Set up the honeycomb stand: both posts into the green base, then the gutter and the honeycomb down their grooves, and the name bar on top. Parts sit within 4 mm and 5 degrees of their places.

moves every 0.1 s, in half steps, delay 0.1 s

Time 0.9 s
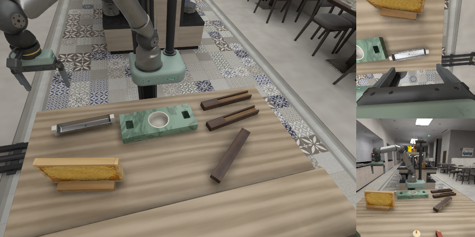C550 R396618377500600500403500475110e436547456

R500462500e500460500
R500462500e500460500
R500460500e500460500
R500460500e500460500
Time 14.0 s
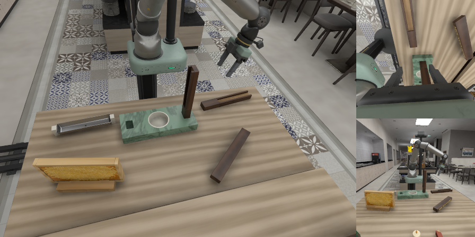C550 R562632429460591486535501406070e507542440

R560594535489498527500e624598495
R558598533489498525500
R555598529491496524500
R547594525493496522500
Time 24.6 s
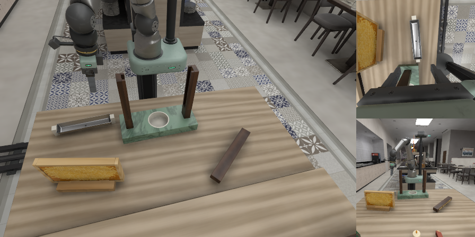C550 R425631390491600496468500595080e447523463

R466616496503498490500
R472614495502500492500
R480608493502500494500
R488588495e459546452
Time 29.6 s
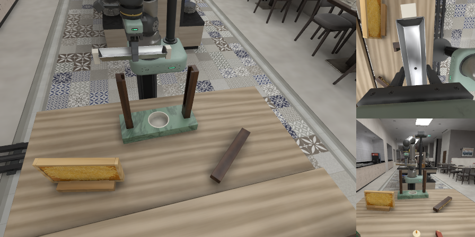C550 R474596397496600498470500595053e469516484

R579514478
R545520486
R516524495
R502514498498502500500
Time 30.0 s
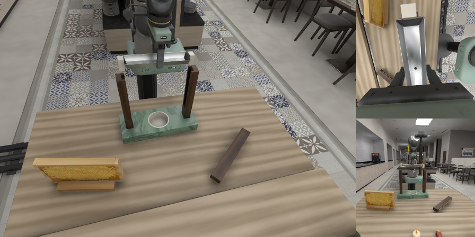C550 R488600393496600499470500595053e467517478

hold
R500498500500500500500
hold
R500500500
R498504500
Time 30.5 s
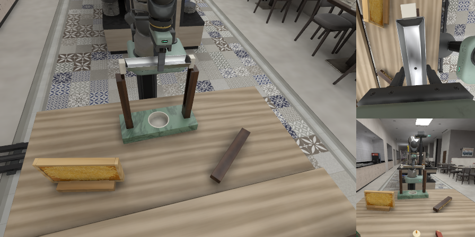C550 R488601393496600498471500596053e467517477

R498510498502500498500
R500512498
R500512500
R504512502
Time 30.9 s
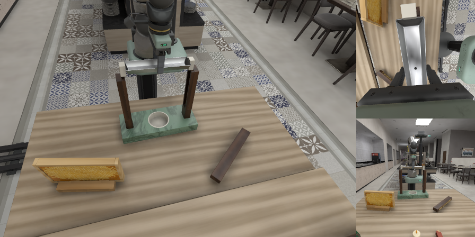C550 R488604393497600499471500596053e466517476

R504512502
R504512500
R502512500e490502491
R498518500500500496500
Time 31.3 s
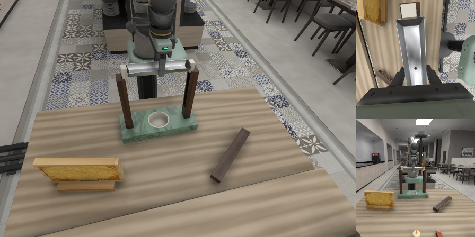C550 R489607393496600499471500596053e465518474

R496526500502500494500
R498542500502500496500
R498558500500500496500
R500574500
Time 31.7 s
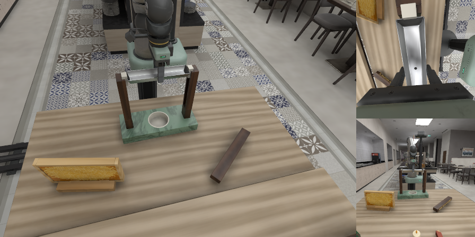C550 R488617393500600500471500596053e463519470

R500586500
R500592500
R500592500500500500500
R500592500e483528435
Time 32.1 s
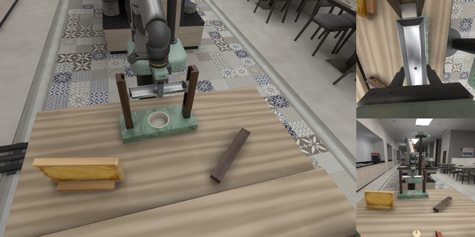C550 R488637393500600500471500596053e460523458

R500590500e485530435
R500574502e495528448
R502556502
R500538500
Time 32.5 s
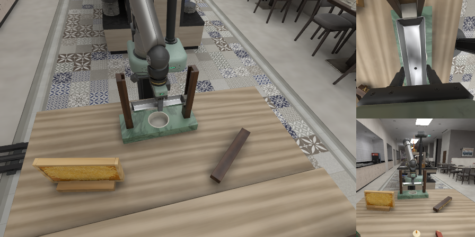C550 R489655393500600500471500596053e458529446

R498522500
R500508500
R500502500
hold
hold
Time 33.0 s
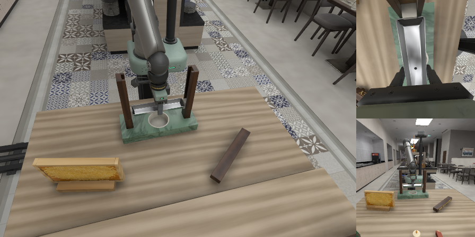C550 R488658393501600500471500596053e458530443

R500502500500500500523
R500498500
R500478500
R498454498
R495432486
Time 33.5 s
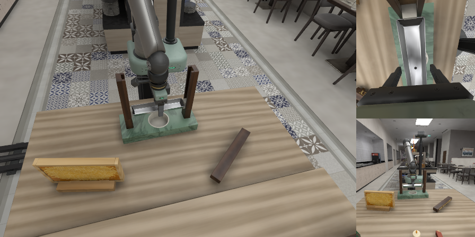C550 R488654393500600500471500596076e458528447

R486418467500502500500
R475414443500506500500
R462418420502508500500e480506495
R451428405502508500500e473518473
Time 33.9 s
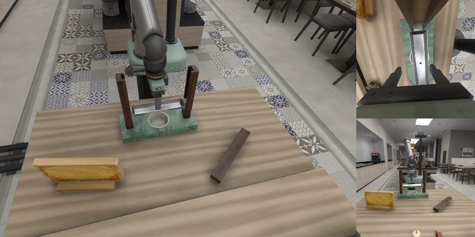C550 R484636383500600500474500596076e456526451

R443438399500508500500e472526458
R436454394500510500500
R428468394500512502500
R423486396498512502500
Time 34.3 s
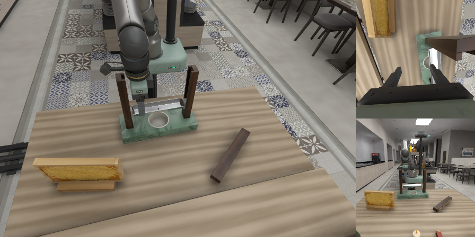C550 R471624360501600501481499598076e450534440

R421500398498510500500
R417518399500510500500
R417532403500510502500e472588422
R423544412498510502500
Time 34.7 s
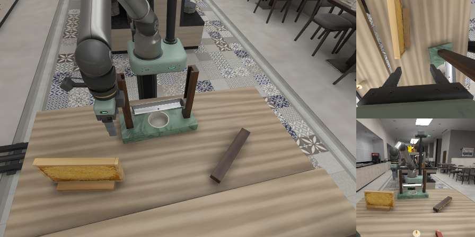C550 R453625338500600501489499599076e444551423

R428552424498508500500
R451548447
R472538468498502502500
R489520487498502502500
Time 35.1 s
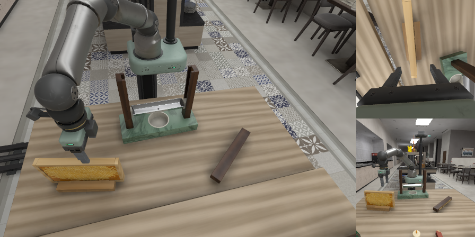C550 R439635324501600501494499600076e442567413

R498508496
hold
hold
R484508499500500500475
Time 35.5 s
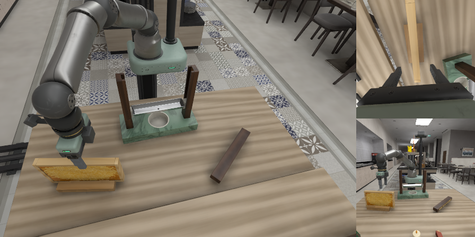C550 R439636323500600500495500600076e442568412

R468520498
R460532498
R460542498
R466546498
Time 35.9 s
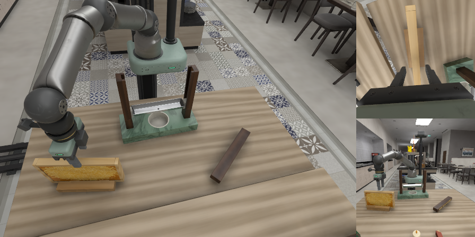C550 R431643322500600500495500600051e439572411

R478546499
R492536500
R496526502
R498514500
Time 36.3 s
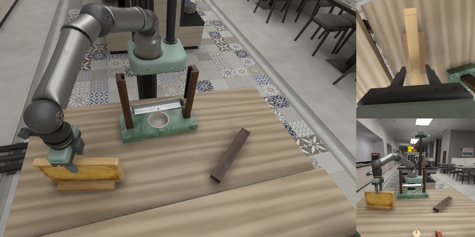C550 R428651322500600500495500600051e437575410

hold
hold
hold
R500498500500500500460
R500500500500500500460
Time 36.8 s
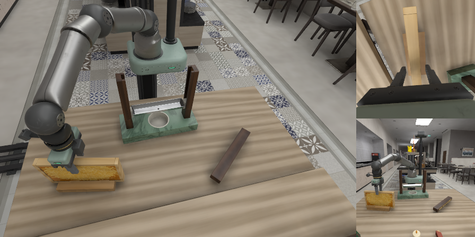C550 R428652322500600500495500600044e437576410

R500500500500500500460
R500500500500500500490
R500490500500500500490
R500472500500500500490
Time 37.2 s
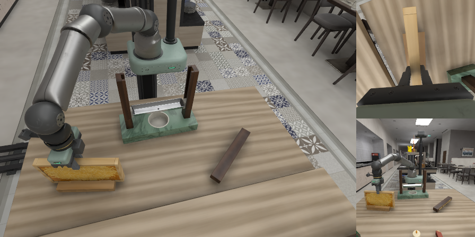C550 R428652322500600500495500600025e437576410

R504444504
R511424511
R523406523498498502500e502436532
R536392538498496502500
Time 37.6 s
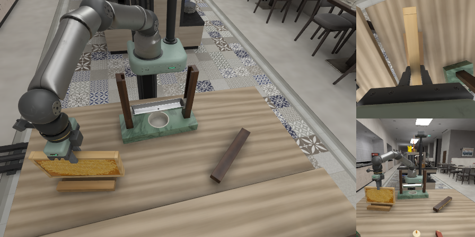C550 R430637325499600500494500600025e438567414

R545384548500494500500
R553388549500492500500
R554390547498492502500
R553388551500492502500
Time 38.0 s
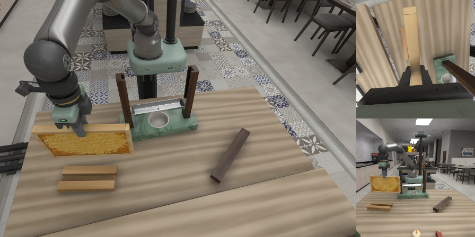C550 R441613335499600500489500599025e443548426

R555392553500492500500
R557396555498492500500e521444555
R559398559498492502500
R563404565500492502500
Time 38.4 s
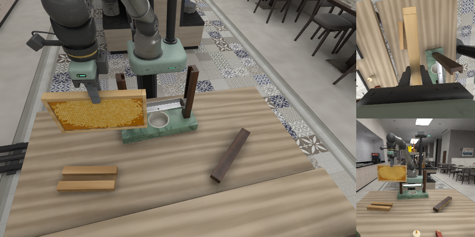C550 R453591348498600499483500598025e448536439

R568414572500492502500
R568422578498492502500
R570432586500492500500
R573442592500492500500
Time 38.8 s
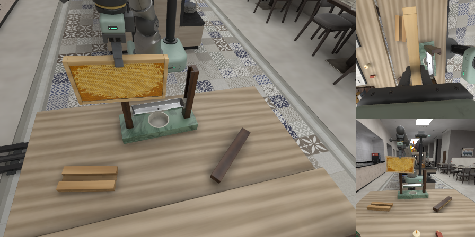C550 R469575365497600499477500597025e456525455

R573454594500494502500
R575466598500494502500
R567480592
R554492577500496500500
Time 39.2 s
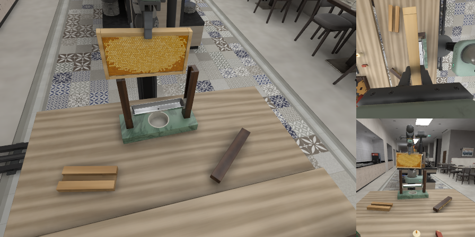C550 R485568387496600499473500596025e466518475

R535504550
R517514521
R504514504
hold
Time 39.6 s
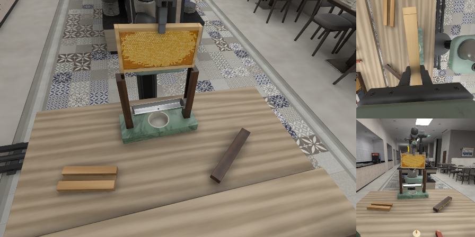C550 R490571393496600499471500596025e469517481

hold
hold
hold
R498500502498500502500
R498506502
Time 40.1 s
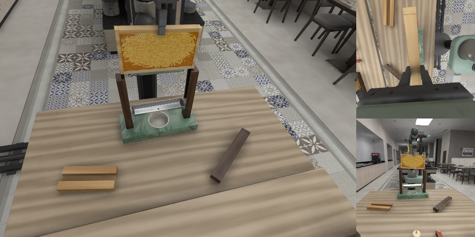C550 R490572393496600498471501596025e469517482

R500508502
R500508498
R502508500
R504508502
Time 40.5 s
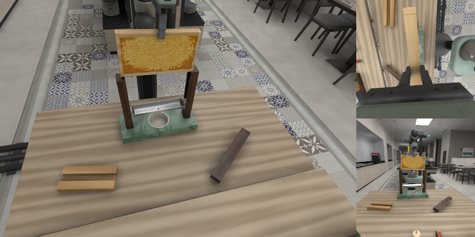C550 R490575393496600498471500596025e469517482

R504508502
R500508500
R496514500502500496500
R492522500502500494500
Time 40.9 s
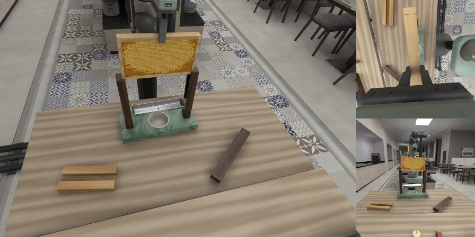C550 R490579393497600499471500596025e469517481

R492536498
R494552500500500498500
R498570500
R498584502
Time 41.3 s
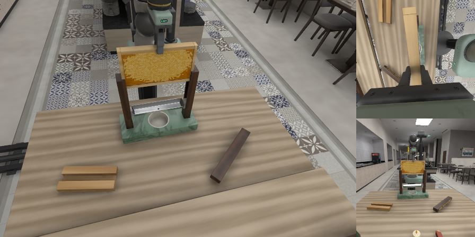C550 R489592393499600499471501596025e468517480

R500590502
R500584500
R500570500e482506465
R500554502
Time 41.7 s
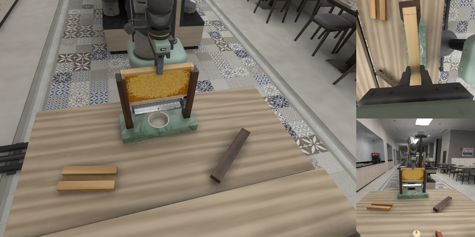C550 R489612393499600499471501596025e465518473

R500534502
R502516502
R500504500
hold
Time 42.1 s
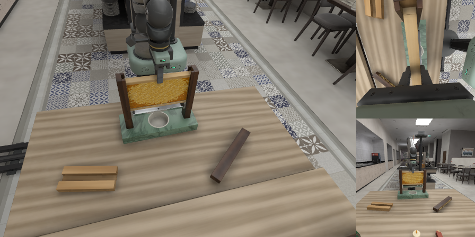C550 R489617393499600499471501596025e464519471

hold
R500502502500500500540
R500498500500500500540
R500482500502500500540
R502462498502500500516
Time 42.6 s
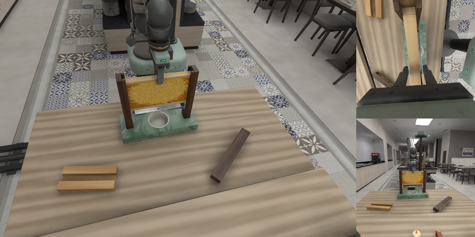C550 R489616393499600499471500596065e464518471

R515450491500498500500
R533450478500494500500
R562464457500488500500
R585484442500482500500
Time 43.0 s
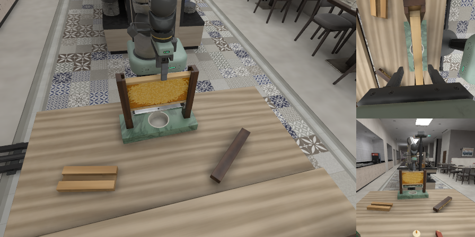C550 R494606389499600500468500595065e464519468

R594510435500478500500
R594532435500478500500
R589550437500478500500
R585562438498478500500
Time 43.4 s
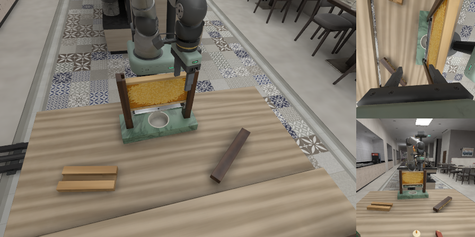C550 R515610375499600500453499588070e467529445

R579570442498478498500e533566408
R575576444500478498500e537572414
R571582446500480500500e544574422
R571586448498480500500
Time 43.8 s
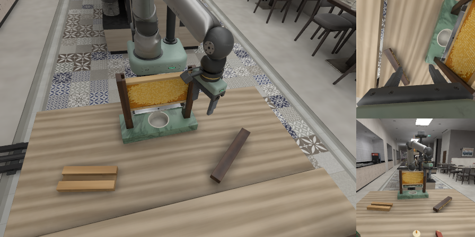C550 R534628361499600501437499578070e476545425

R569586450498480500500
R567588449498480500500
R565590451498480498500
R563590453498482498500
